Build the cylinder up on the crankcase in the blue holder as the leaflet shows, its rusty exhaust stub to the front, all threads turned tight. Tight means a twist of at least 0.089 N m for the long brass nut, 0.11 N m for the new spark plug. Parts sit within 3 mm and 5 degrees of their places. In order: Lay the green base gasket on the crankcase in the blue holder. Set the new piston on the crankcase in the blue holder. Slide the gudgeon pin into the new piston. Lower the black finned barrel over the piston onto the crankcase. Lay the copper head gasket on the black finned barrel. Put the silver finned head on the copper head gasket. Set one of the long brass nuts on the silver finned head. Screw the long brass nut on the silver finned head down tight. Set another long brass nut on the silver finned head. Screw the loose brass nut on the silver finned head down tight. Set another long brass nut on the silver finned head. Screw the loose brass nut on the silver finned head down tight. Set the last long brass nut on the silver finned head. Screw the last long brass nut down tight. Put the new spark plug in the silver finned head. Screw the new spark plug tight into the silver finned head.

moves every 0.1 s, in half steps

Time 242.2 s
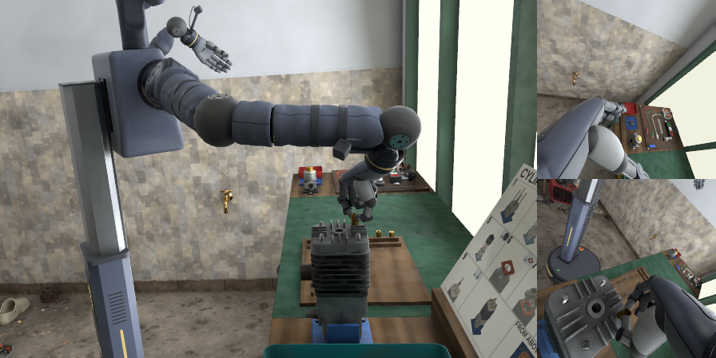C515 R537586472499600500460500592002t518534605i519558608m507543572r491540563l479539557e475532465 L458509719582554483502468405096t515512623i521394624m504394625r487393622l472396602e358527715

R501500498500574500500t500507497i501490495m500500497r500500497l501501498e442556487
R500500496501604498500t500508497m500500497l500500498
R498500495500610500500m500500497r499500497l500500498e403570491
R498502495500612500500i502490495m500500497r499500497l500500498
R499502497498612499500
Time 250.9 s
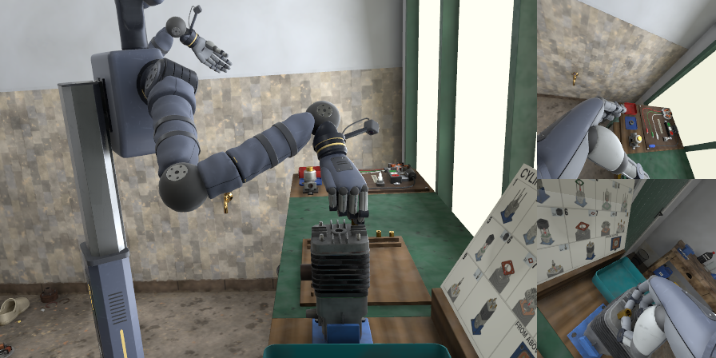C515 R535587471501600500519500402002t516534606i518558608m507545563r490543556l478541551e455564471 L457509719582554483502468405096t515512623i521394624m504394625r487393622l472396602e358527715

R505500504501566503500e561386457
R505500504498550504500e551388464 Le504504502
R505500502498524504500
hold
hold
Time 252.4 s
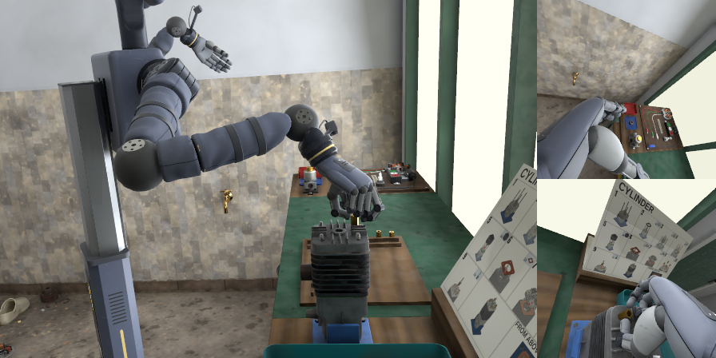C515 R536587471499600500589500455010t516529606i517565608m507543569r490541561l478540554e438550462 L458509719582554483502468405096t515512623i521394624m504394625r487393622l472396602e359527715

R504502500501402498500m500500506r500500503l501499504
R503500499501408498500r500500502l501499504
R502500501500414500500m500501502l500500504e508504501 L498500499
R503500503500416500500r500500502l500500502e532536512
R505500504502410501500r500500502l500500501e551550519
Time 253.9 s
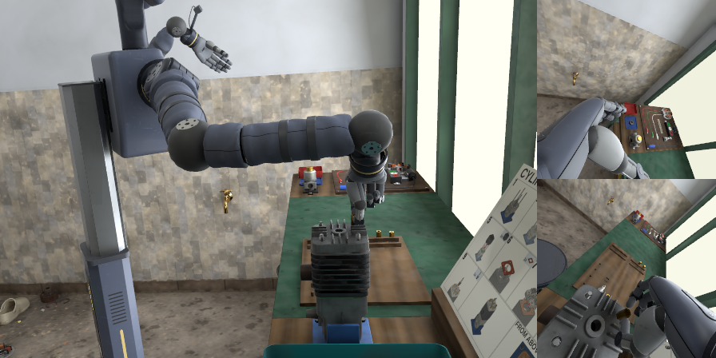C515 R537587472500600501509499600010t517529606i518564608m507544574r490540566l479539559e463542463 L458509719582554483502468405096t515512623i521394624m504394625r487393622l472396602e359527715

Ri500499500
Rt500505500i500495500
hold
Ri500495500
Rt500497500i500495500
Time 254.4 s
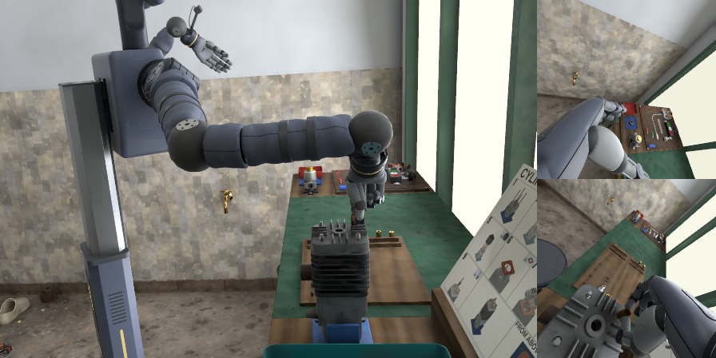C515 R537587472500600500509500600004t517533606i518559608m507544574r490540566l479539559e463542463 L458509719582554483502468405096t515512623i521394624m504394625r487393622l472396602e358527715

Ri501495500
Rt501500500i501498499
Rt501505498i501496496m500500498r500501498l500500498
Rt501509496i501493495m500500497r500500497l501500497
Rt501507497i501494497m500500497r500500497
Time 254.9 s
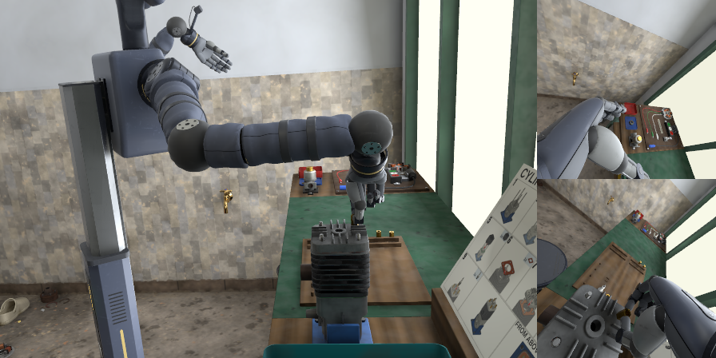C515 R537587472500600500509500600002t518533606i519557607m507544571r490540564l479539557e463542463 L458509719582554483502468405096t515512623i521394624m504394625r487393622l472396602e358527715

Rt500507497i501492496m500500497r500500497l501501497
R500500500498526499500m500500497r500500497
R501502498498566499500m500500497r500500497l500500498e440536497
R499502497500594500500t500507497m500500497r500500497l500500498
R496502498500602500500t501508496i502491495m500500497l500500498
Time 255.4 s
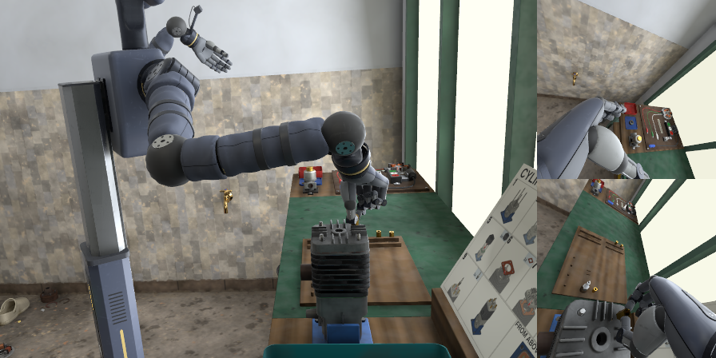C515 R537587471500600500557500582002t517534606i518557608m507544567r491540559l479540554e452549463 L458509719582554483502468405096t515512623i521394624m504394625r487393622l472396602e358527715

R496502498500602500500t501508496m500500497r500501497l500501498e422548513
R497502501500602500500m500500497e433546518
R497502501500604500500m500501498l500501499
R497502503500602500500r499501499l500501499
R498502505498602499500
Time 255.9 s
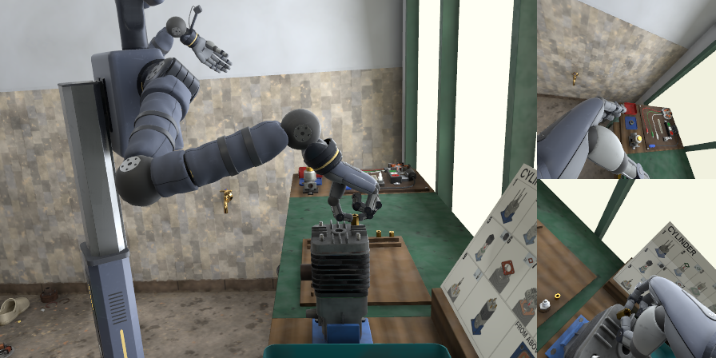C515 R536587470499600500600501501003t517534606i519557608m507545563r490542557l478541551e436558466 L457509719582554483502468405096t515512623i521394624m504394625r487393622l472396602e358527715

R498502505498602499500
R499502506500602500500r500502499
R499502506500602500500
R501502507500602500500e565500501
R503502508499602502500
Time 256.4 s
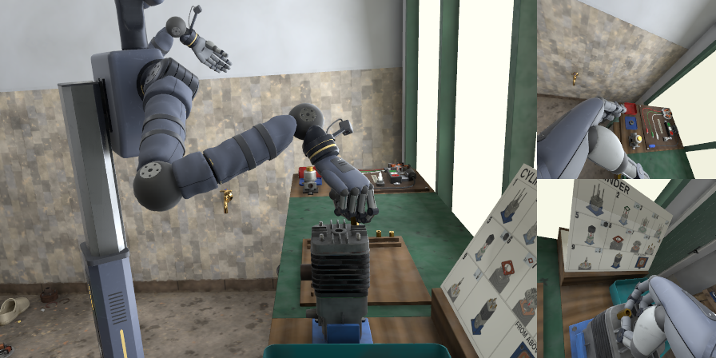C515 R535587470500600501559500419003t516534606i519558608m507545563r490543556l478541551e444562468 L457509719582554483502468405096t515512623i521394624m504394625r487393622l472396602e358527715

R504500506499594502500e583490505
R504500506497580501500
R504502506497572501500e566444486
R505502504499552502500e549422474
R503502503
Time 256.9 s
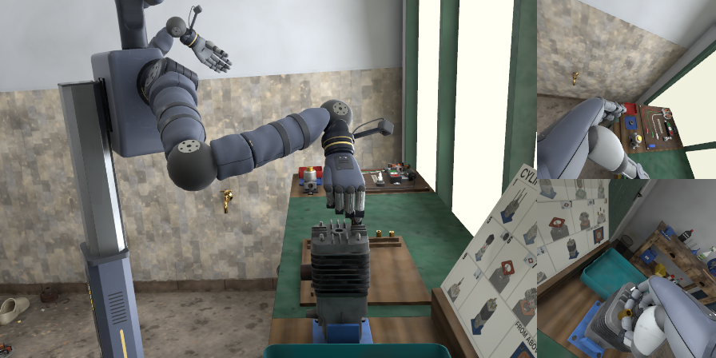C515 R535587471500600499500499400003t515534606i519558608m507545563r490543556l478541551e461552466 L457509719582554483502468405096t515512623i521394624m504394625r487393622l472396602e358527715

hold
hold
Rt503505497i501493497e502488495
R504502502500492500500t501502499i500498499
R505504502502458501500t500499500i500501500e466496489
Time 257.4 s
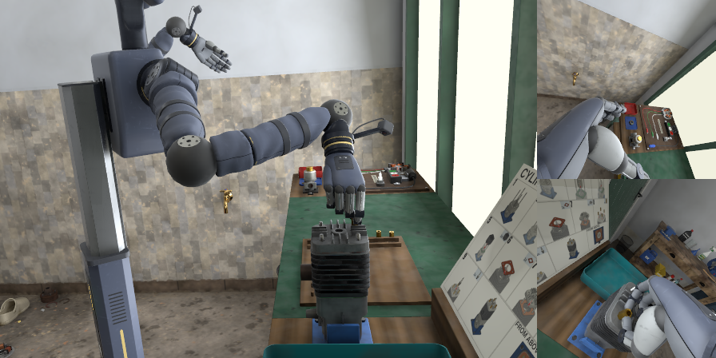C515 R535587471501600500506500400003t515534606i519559608m507545563r490543556l478541551e461550465 L457509719582554483502468405096t515512623i521394624m504394625r487393622l472396602e358527715

R506504501502424501500t500497500i500502500
R503502499500408500500t500495502i500503500
R499498497500404500500t500496500i500503500
R497498497500404500500t501499500i499503500m500499504r500498504l500500502e423536511
R499498497499406497500t502500499m500498507r500499503l500499503 L500500500
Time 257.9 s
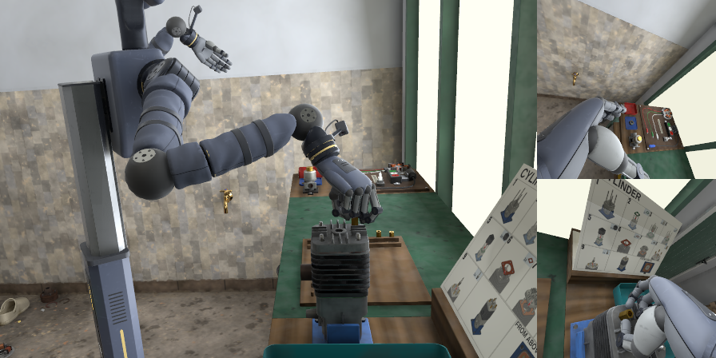C515 R536587471499600500580501439009t515530606i518563608m507544566r490542558l478541552e442555464 L457509719582554483502468405096t515512623i521394624m504394625r487393622l472396602e358527715

R503500499499406497500m500498507r500498507l501498506
R503500499500412500500m500500506r500499504
R503500499501444498500m499501504r500500504l500500503
R503500499501480498500r500500502l500500502
Rr500500502l500500502
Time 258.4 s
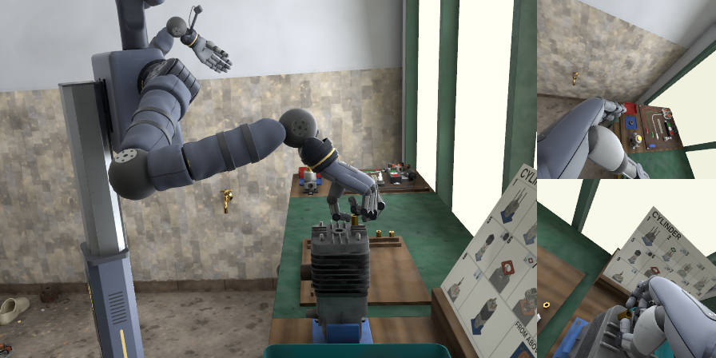C515 R536587470500600500599500486009t517530606i518564608m506544573r490541564l478540558e434554464 L458509719582554483502468405096t515512623i521394624m504394625r487393622l472396602e358527715

Rm500500501
Rr500499501
Rr500499501
hold
R498500499r500500501
hold
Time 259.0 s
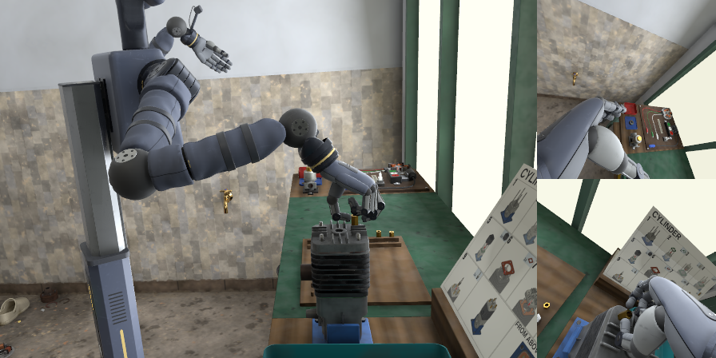C515 R536587471500600500599500486009t517530606i518564608m506544574r490540566l478540559e434554464 L458509719582554483502468405096t515512623i521394624m504394625r487393622l472396602e358527715

R497500501
hold
hold
Rt501505501i501494500
hold
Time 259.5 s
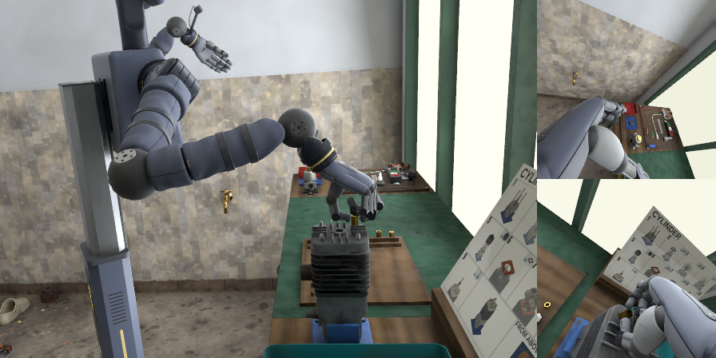C515 R536587471500600500599500486005t517532606i518561609m506544574r490540566l478540559e434554464 L458509719582554483502468405096t515512623i521394624m504394625r487393622l472396602e358527715

Ri500494499
Rt500497499i500494499
Rt500502498i500495498
Rt502512493i503487492m500500498r500500497l501500498
Rt503521488i505481485m500500497
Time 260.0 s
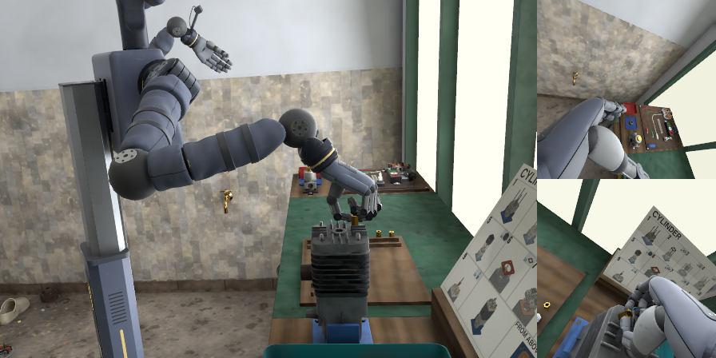C515 R536587471500600500599500486002t518533606i518557608m506544573r490540565l479540558e434554464 L458509719582554483502468405096t515512623i521394624m504394625r487393622l472396602e358527715

Rt503523486i505479483m500500497r500500497l501500497
R500500500500506500500t503524485i506477482m500500497r500500497e502510505
R500500500500518500500m500500497r500500497l500500498e509526513
R500500500500526500500m500500497r500500497l500500498
R500500500500528500500m500500497r500500497l500500498e509520509
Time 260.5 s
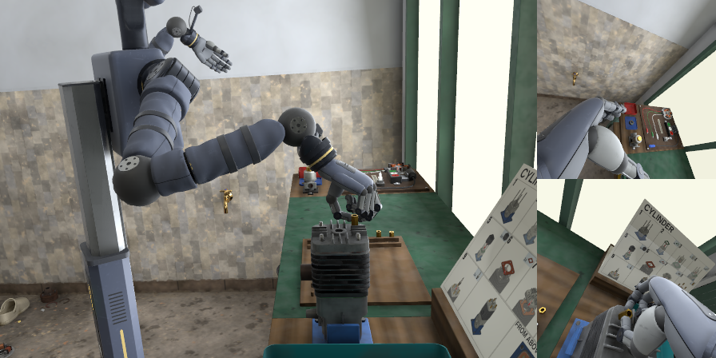C515 R536587471500600500596500473002t517534606i518557609m506544568r490540560l479540555e435558466 L458509719582554483502468405096t515512623i521394624m504394625r487393622l472396602e358527715

R498500499500530500500
R498500499500530500500i506476481m500500497r500501497l500501498
R498500499499530502500
R498500499501530503500
R500500500502528501500m500501498r499501499l500501499
